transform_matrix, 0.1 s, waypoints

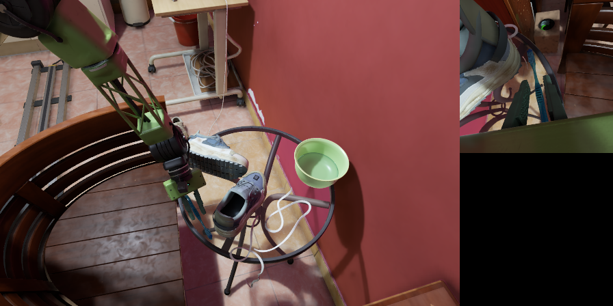R 916 -142 648, 32 -60 -73, -89 -46 0, 26. Base. Camera 984 -539 1470, 4 61 -79, 100 -5 1
matrix: 0.337 -0.886 0.317 0.916 -0.649 -0.463 -0.604 -0.142 0.682 -0.003 -0.731 0.648; gripper: 0.026
base: 0.000 0.000 0.000

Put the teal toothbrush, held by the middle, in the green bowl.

matrix: 0.337 -0.887 0.318 0.916 -0.649 -0.463 -0.604 -0.142 0.682 -0.003 -0.731 0.636
